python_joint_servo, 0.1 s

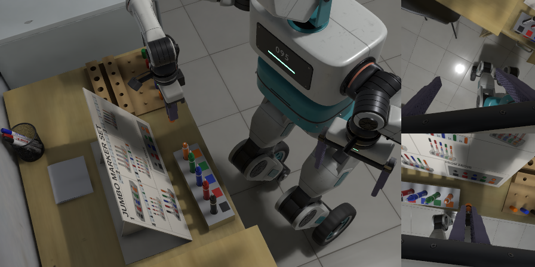R joints 101 39 -86 109 -78 98 -94, 410 -147 185, 0 -1 -100, -25 -97 1, 11. L joints 159 78 -114 128 -51 115 -105, 249 330 306, 0 0 -100, 33 -94 0, 128. Torso joints 277. Base. Camera 820 625 1398, -30 -46 -84, -79 61 -6
right.servo_j([1.768, 0.679, -1.507, 1.911, -1.362, 1.706, -1.634])
right.gripper.move(0.011)
left.servo_j([2.781, 1.368, -1.991, 2.230, -0.884, 2.014, -1.831])
left.gripper.move(0.128)
torso.move(0.277)
base.move(0.000, 0.000, 0.000)

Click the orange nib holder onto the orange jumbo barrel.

right.servo_j([1.778, 0.544, -1.504, 1.842, -1.356, 1.698, -1.574])
right.gripper.move(0.000)
left.servo_j([2.780, 1.370, -1.992, 2.233, -0.885, 2.012, -1.831])
torso.move(0.278)
